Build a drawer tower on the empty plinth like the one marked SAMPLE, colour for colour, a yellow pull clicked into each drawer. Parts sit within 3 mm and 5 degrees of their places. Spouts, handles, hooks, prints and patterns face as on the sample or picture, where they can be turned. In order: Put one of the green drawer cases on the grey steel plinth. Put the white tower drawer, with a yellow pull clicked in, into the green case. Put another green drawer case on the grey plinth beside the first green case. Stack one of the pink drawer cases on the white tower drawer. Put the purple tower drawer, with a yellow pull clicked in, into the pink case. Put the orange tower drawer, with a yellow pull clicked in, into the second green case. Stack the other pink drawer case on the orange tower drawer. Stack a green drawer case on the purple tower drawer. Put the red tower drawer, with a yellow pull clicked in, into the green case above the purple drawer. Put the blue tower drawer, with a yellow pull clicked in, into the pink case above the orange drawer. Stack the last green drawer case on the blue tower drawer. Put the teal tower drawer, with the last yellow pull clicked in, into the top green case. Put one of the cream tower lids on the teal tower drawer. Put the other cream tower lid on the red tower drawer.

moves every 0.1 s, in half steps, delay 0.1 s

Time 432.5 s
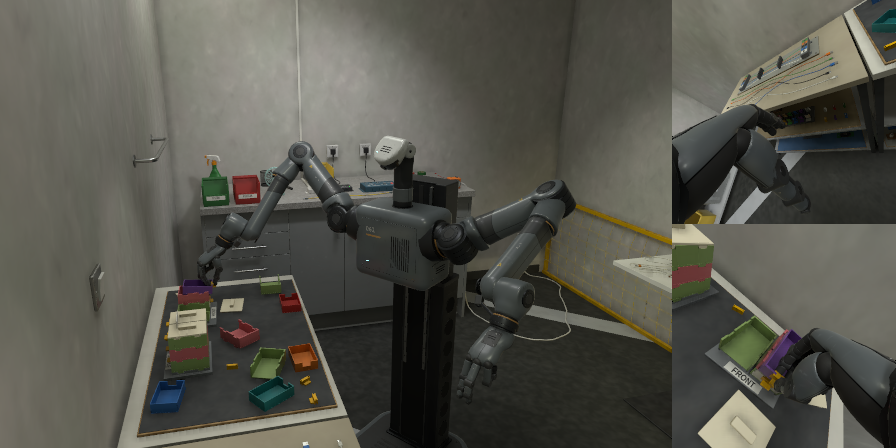C517 R386687677505600500405505469003t517538623i525558624m506556624r486543557e467584724 L580680507500600500571500570096t517513622i529394623m506393625r487460567e645592589

R494508500502500495500
R493510498502500493500
R492510497502500493500
R492508497
R493506498501500497500e488506496
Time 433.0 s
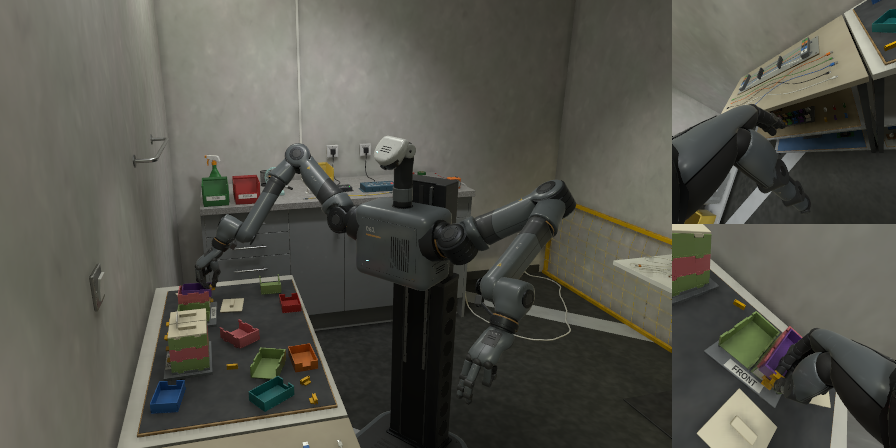C517 R384690677510599502405511470003t516538623i525558624m506556624r486543557e464585723 L580680507500600500571500570096t517513622i529394623m506393625r487460567e645592589

R491506499501500497500e488506496
R490506497e489510498
R492508497499500498500
R493506498
R496504500
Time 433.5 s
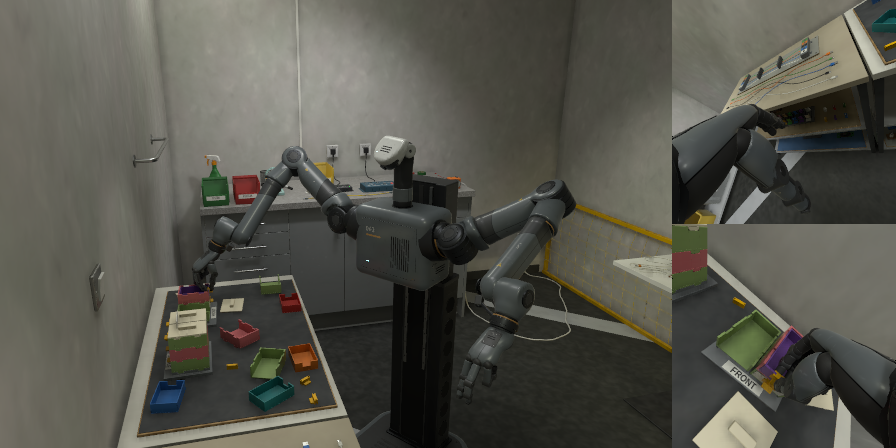C517 R382692676513599502406513470003t516538623i525558624m506556624r486543557e461588722 L580680507500600500571500570096t517513622i529394623m506393625r487460567e645592589

hold
hold
hold
Rt503520493i499489496m500489495
R498498501t501505499i500497499m500497499
Rt500499500i500501500m500501500
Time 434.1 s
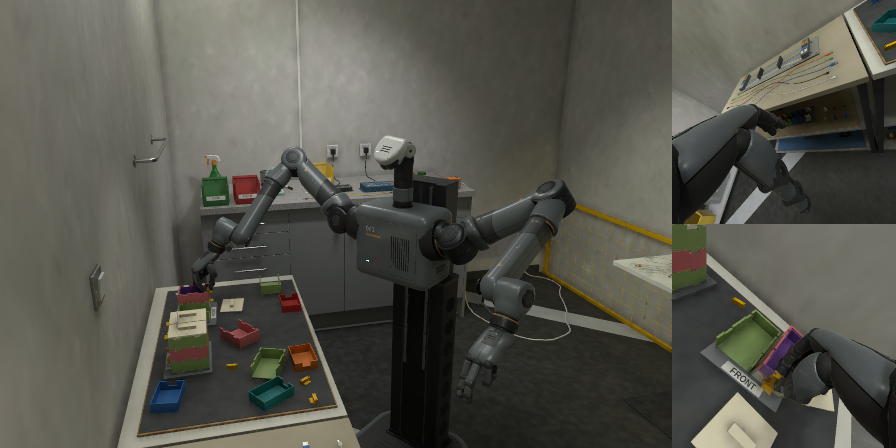C517 R382692676513599502406513470003t517538623i525558624m506556624r486543557e460589723 L580680507500600500571500570096t517513622i529394623m506393625r487460567e645592589

R500498500t500499500i500502500m500502500
Rt500499500i500502500m500502500
Rt500498500i500502500m500502500
R500500500t500493499i501506500m500506500r500499502
Rt500492500m500507500r500498506
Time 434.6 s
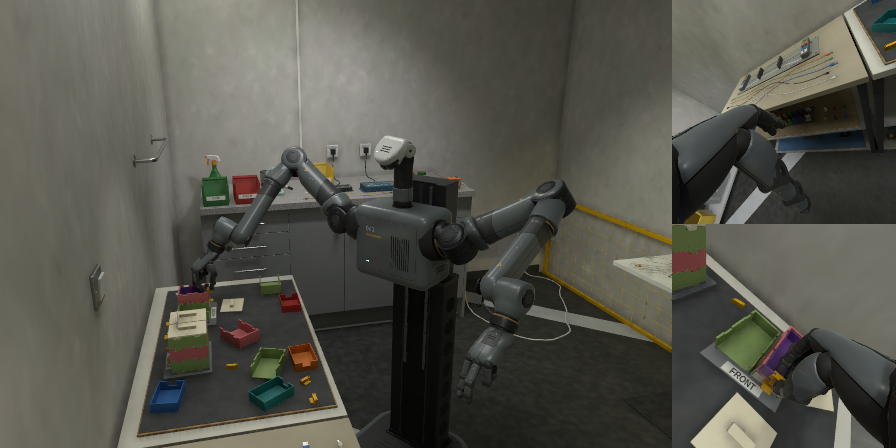C517 R382692676512599502406513470009t517535624i525561625m506560625r486543557e460588723 L580680507500600500571500570096t517513622i529394623m506393625r487460567e645592589

Rt500494500i500504500r500497507
Ri500501500r500499506
Rr500500504
hold
Rr500500502
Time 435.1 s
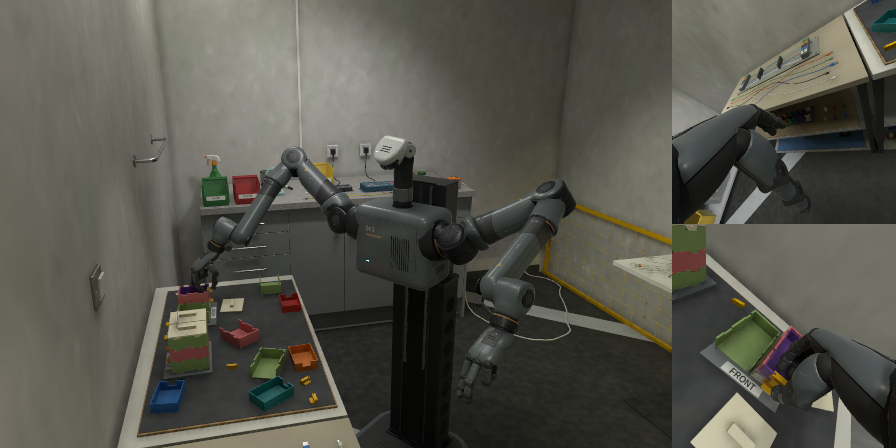C517 R382692676512599502406513470022t516528624i525566625m506566625r487541566e460588723 L580680507500600500571500570096t517513622i529394623m506393625r487460567e645592589

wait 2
R500486500
R500470500
R502450499
R502436499
R501430497
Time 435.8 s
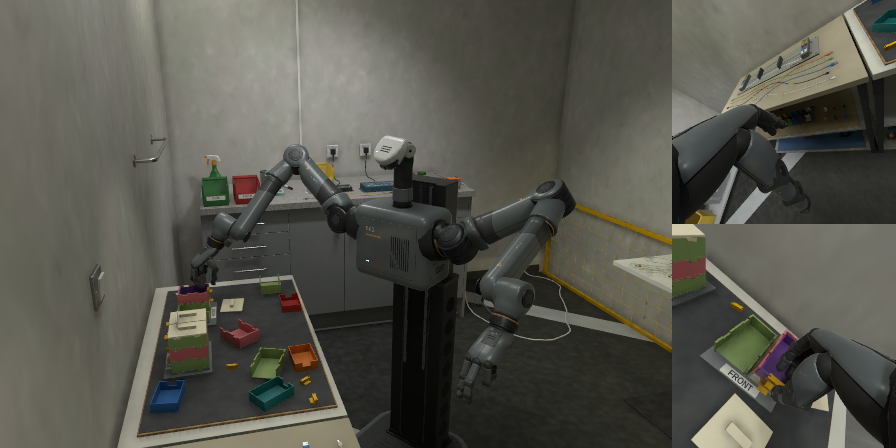C517 R382686676512599502405512470022t516528624i525566625m506566625r487541567e463586722 L580680507500600500571500570096t517513622i529394623m506393625r487460567e645592589

R499434498
R500450500
R500468500
R500484500
hold
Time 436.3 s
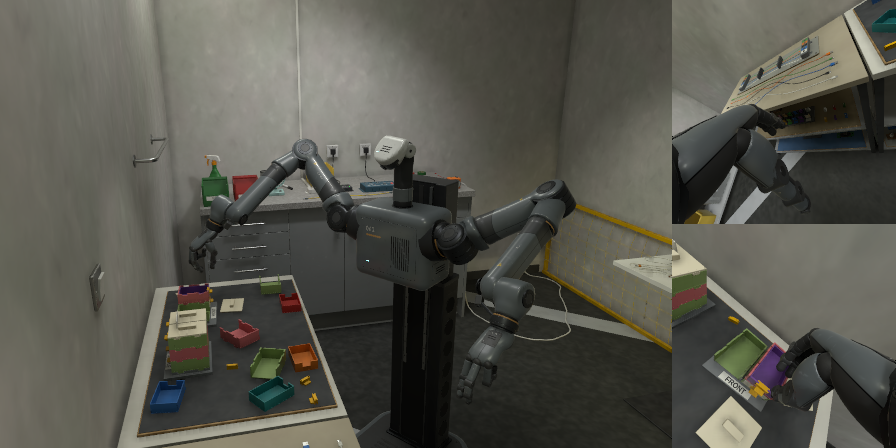C517 R382671676512599502405512470022t516528624i525566625m506566625r487541567e469582724 L580680507500600500571500570096t517513622i529394623m506393625r487460567e645592589

hold
hold
R499500498
R496502489500496500500
R492506473500492500500
R486510452499488503500e468536512
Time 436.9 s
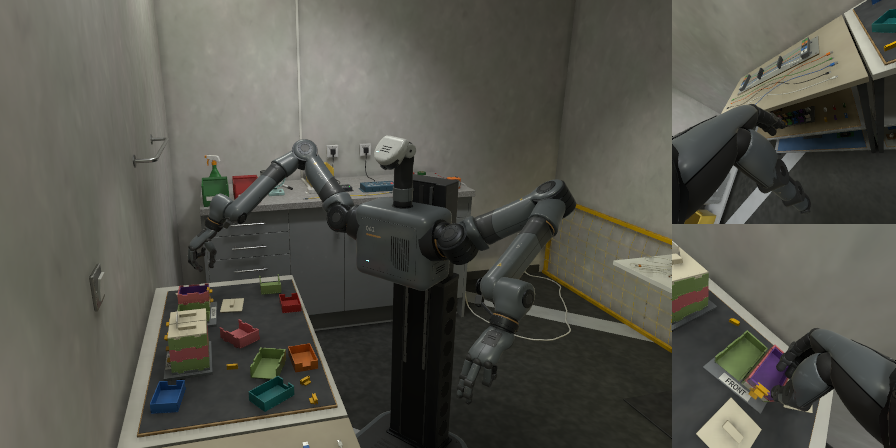C517 R381671674512599503406512468022t516528624i525566625m506566625r487541567e469582724 L580680507500600500571500570096t517513622i529394623m506393625r487460567e645592589

R480510433500484504500e457552517
R476508417498482507500e447564514
R474502405496482512500e443574507
R475494396493484516500
R477486391492486518500
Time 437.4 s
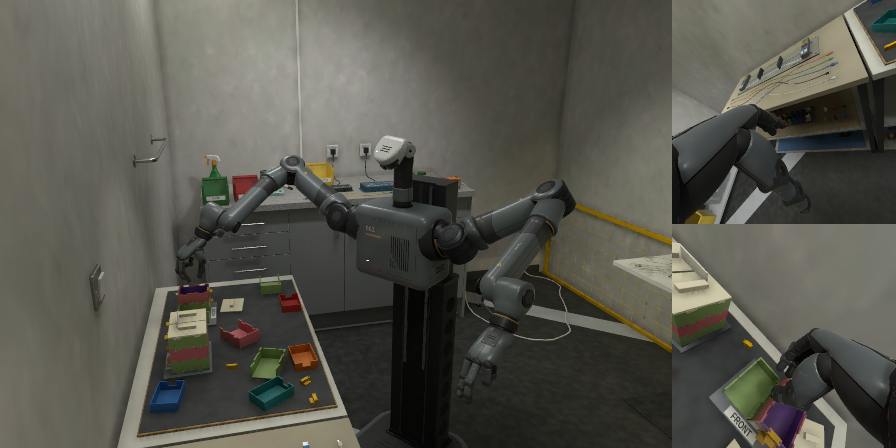C517 R375672654505600502411506454022t516528624i525566625m506566625r487541567e457597727 L580680507500600500571500570096t517513622i529394623m506393625r487460567e645592589

R479480397492488518500
R484476403489490517500
R487474417489494515500
R491478437492498512500
R495484459495500508500
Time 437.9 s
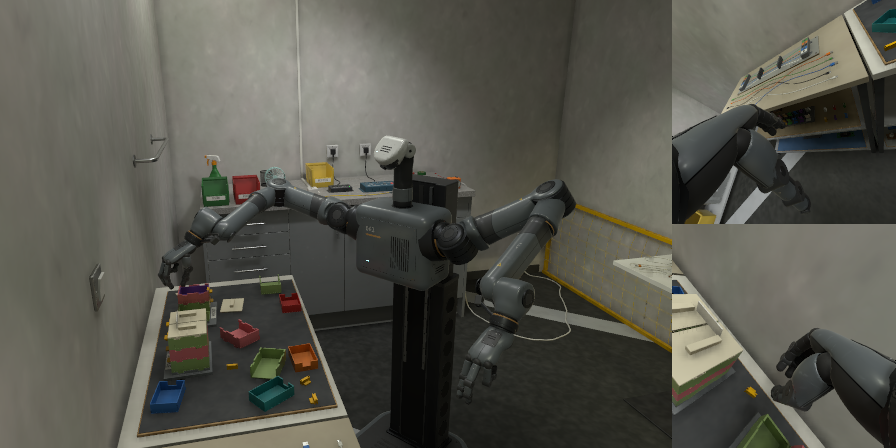C517 R370666628491599494416489447022t517528624i525566625m506566625r487541567e444617722 L580680507500600500571500570096t517513622i529394623m506393625r487460567e645592589

R498492479496500506500
hold
hold
hold
hold
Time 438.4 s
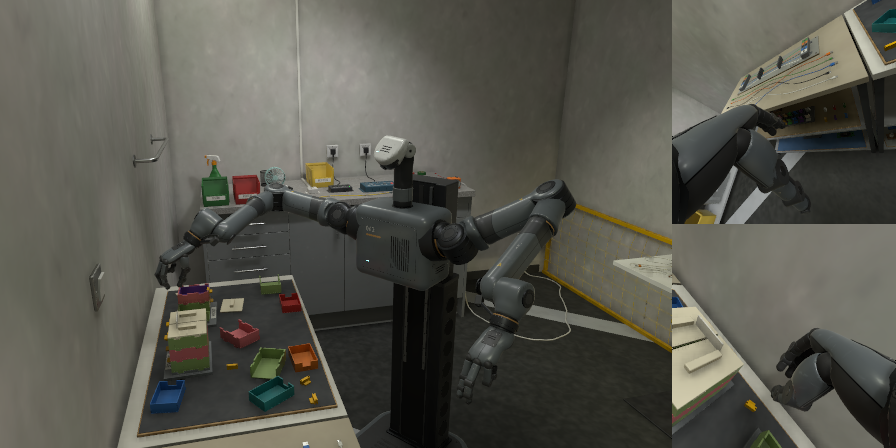C517 R370665624488599492416485447022t517528624i525566625m506566625r487541567e442621720 L580680507500600500571500570096t517513622i529394623m506393625r487460567e645592589

R496512501t500498500i500502500m500502500
R491528504500502500500
R484550504501504502500
R481570505499506503500
R477584507498506501500
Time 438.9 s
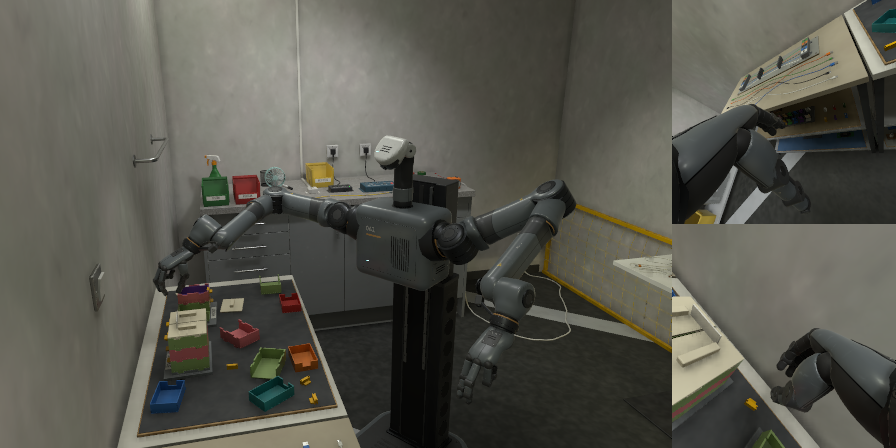C517 R367673625487599492415485449026t516526624i525568625m506568625r487541567e441624719 L580680507500600500571500570096t517513622i529394623m506393625r487460567e645592589

R475588508499506503500
R477582507499506503500
R481570507499506503500
R487552505
R493538503
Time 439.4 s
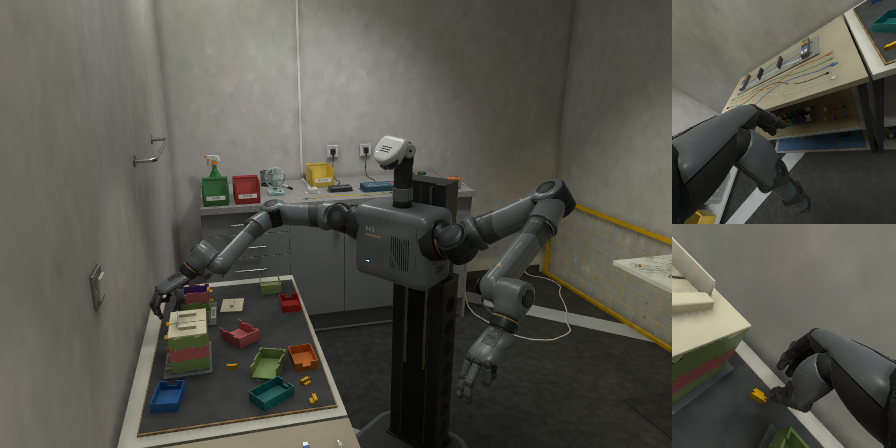C517 R361693626485599492413483454026t516526624i525568625m506568625r487541567e440636717 L580680507500600500571500570096t517513622i529394623m506393625r487460567e645592589

R496518501500502500500
hold
hold
hold
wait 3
R499512496
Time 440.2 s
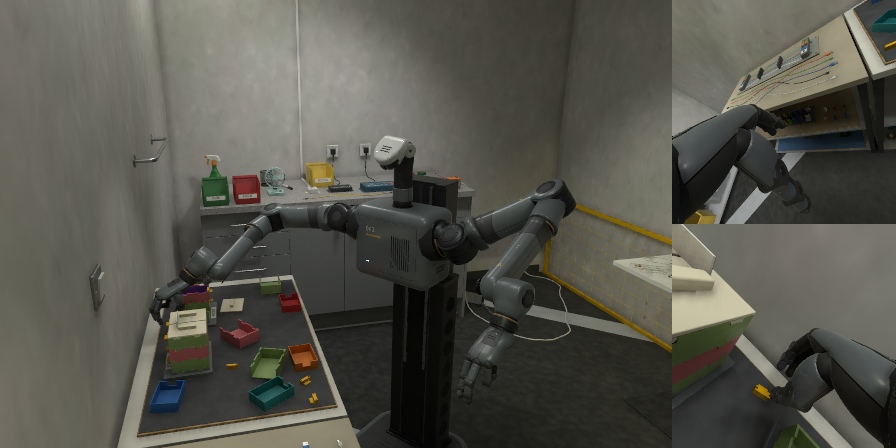C517 R360697627485599492413483455026t516526624i525568625m506568625r487541567e439639716 L580680507500600500571500570096t517513622i529394623m506393625r487460567e645592589

R496526495500498500500
R496538495
R497542497e498518490
R500542500
R500534500t500504500i500498500m500497500
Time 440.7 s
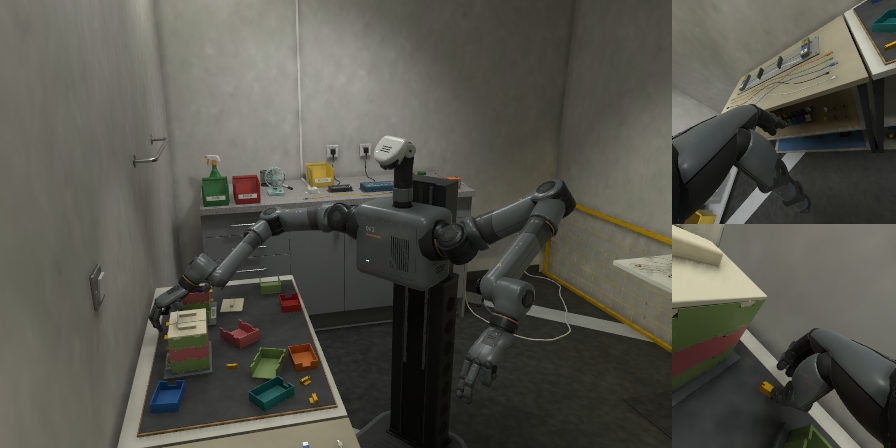C517 R360704626485599492413483454026t516526624i525568625m506568625r487541567e439643714 L580680507500600500571500570096t517513622i529394623m506393625r487460567e645592589

R501526502t500506500i500495500m500495500
R500518500m500494500
R500510500t500505500i500495500m500494500
Rt501505500i500495500m500494500
Rt501505500i500495500m500494500
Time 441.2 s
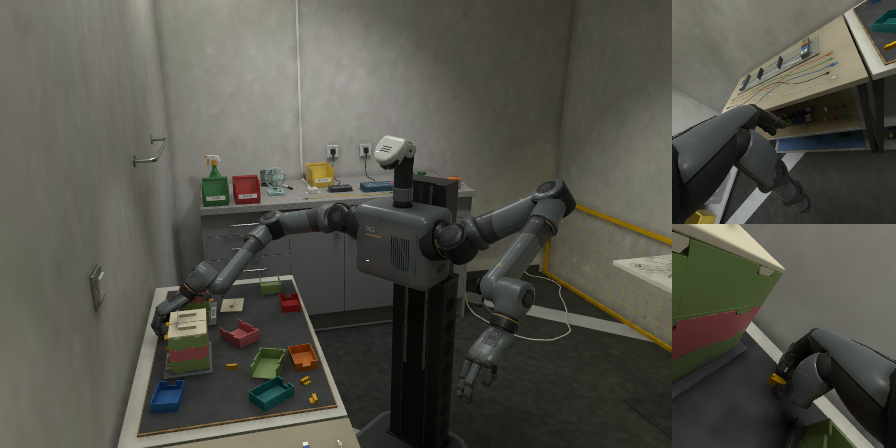C517 R360710626485599492413483454015t516531624i525563625m506562625r487541567e439647713 L580680507500600500571500570096t517513622i529394623m506393625r487460567e645592589

Rt501506500i500495500m500494500
Rt500501500i500495500m500494500
Ri500495500m500494500
R500506500500500500500i499495500m500499499
Rt501511497i500497499m500496498
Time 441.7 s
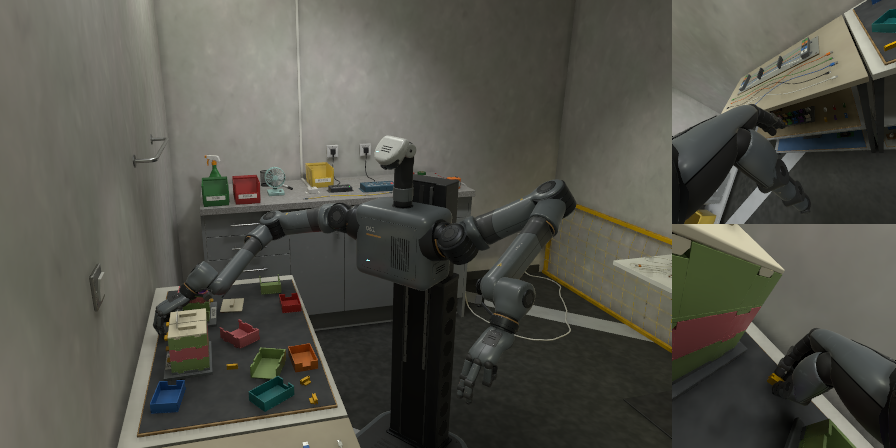C517 R360710626484598492413482454006t516532624i524556625m506555626r487541567e439647713 L580680507500600500571500570096t517513622i529394623m506393625r487460567e645592589

R501506502t503524492i499493496m500491495r500500497
Rt505534485i499487493m500486492
Rt505535483i499484492m500484491r500500497
Rt504533484r500500497
R500502500r500500497
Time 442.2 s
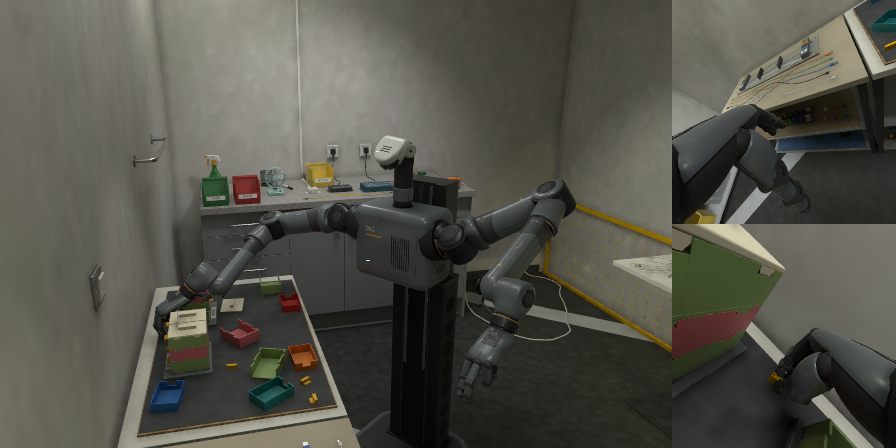C517 R360710626484598492413482454002t517536624i524555624m506554624r487541564e439647713 L580680507500600500571500570096t517513622i529394623m506393625r487460567e645592589

R500490500r500500497
R500474500r500500497
R502450499500498500500
R509434496500496500500r500501497
R524418491500492500500
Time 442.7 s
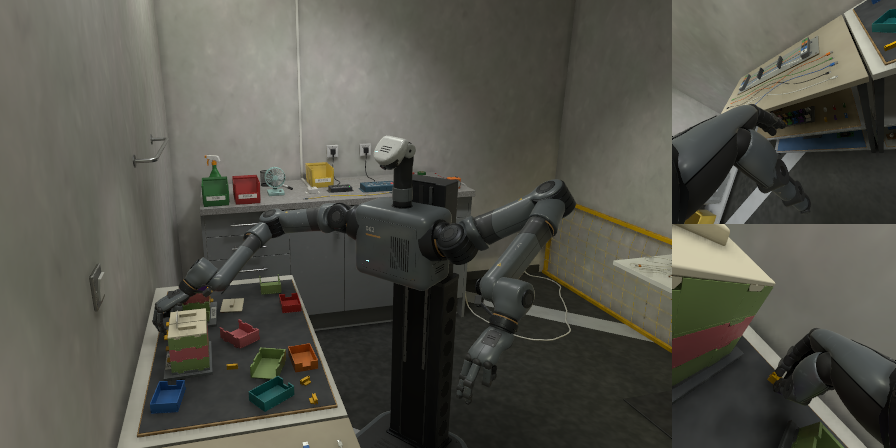C517 R360705626485598492413483453002t517536623i524555624m506554624r487541559e439644714 L580680507500600500571500570096t517513622i529394623m506393625r487460567e645592589

R537414486500488500500
R548414481500484500500r500501499
R558416478500480500500
R563420475499478498500
R566424472499476498500
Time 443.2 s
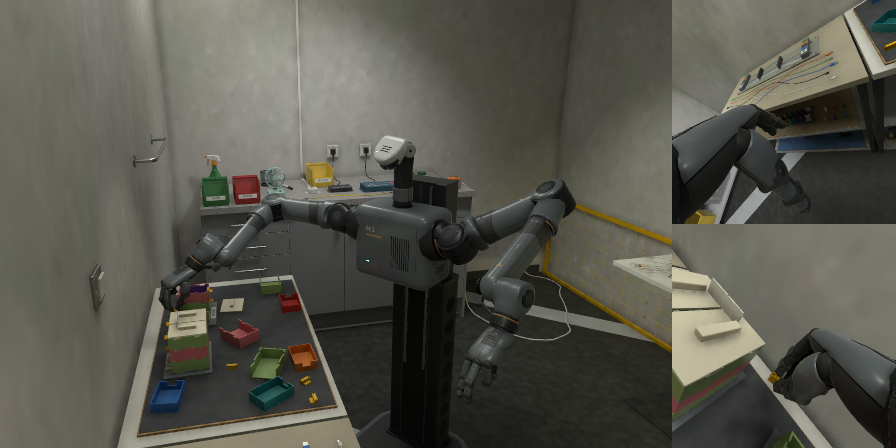C517 R370683621485598490420482443002t517536623i524555624m506554624r487542557e441629720 L580680507500600500571500570096t517513622i529394623m506393625r487460567e645592589

R574436469499474498500
R583450466500472500500
R589472463500470500500
R593492464501468497500
R595510463501466497500
